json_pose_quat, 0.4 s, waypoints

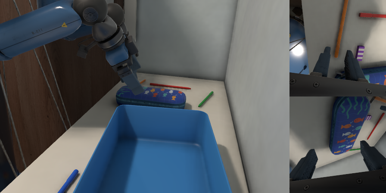R 427 -87 114, 42 43 -80, -20 91 37, 94. L 378 114 48, 23 14 -96, 94 -29 19, 33. Base. Camera 506 -757 317, -7 93 -36, 99 9 4
{"right": {"position": [0.427, -0.087, 0.114], "rotation": [0.235, -0.055, 0.947, 0.211], "gripper": 0.094}, "left": {"position": [0.378, 0.114, 0.048], "rotation": [0.014, 0.790, 0.597, 0.138], "gripper": 0.033}, "base": [0.000, 0.000, 0.000]}

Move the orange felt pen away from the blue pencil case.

{"right": {"position": [0.428, -0.087, 0.114]}, "left": {"position": [0.385, 0.119, 0.019], "rotation": [0.013, 0.789, 0.598, 0.141], "gripper": 0.018}}
